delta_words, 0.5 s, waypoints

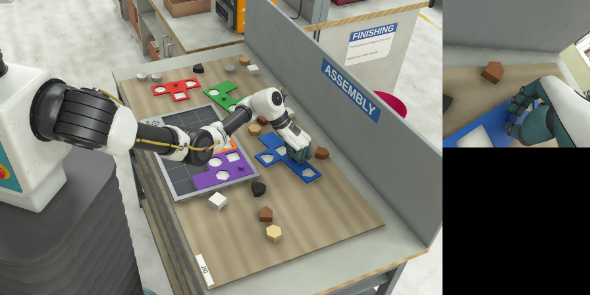R 239 982 1016, 0 100 0, 90 0 -44, 15, tips 15 32 125, 24 62 126, 6 62 125, -10 40 66, -21 39 59. Base. Camera 1021, 0 68 73, 100 0 0

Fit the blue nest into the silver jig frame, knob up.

R left 1 down 4 away 1 tipaway 0 close 15t500508498i500494499m500496500r500500500l501500499 B500500500
